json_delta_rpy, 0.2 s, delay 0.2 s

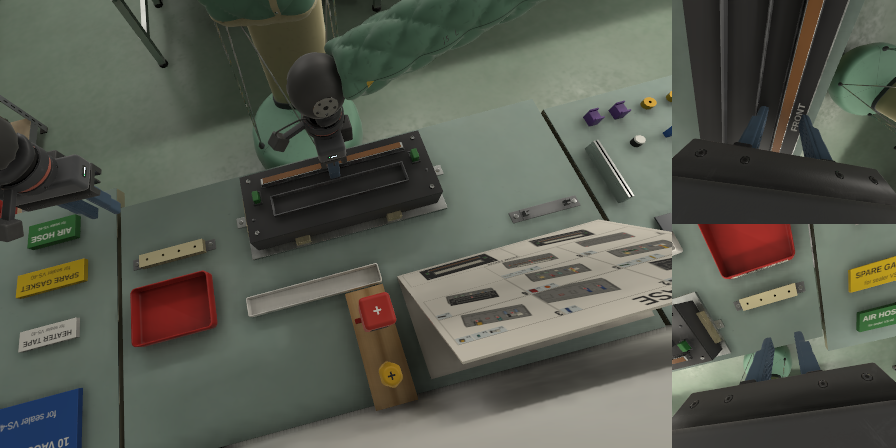R 750 -203 177, 0 0 -100, 19 -98 0, 30. L 626 186 82, 0 0 -100, -97 -23 0, 44. Camera 975 241 665, -34 -7 -94, 1 100 -8

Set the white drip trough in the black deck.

{"left": {"position": {"x": 43.8, "y": 1.5, "z": 7.2}}}
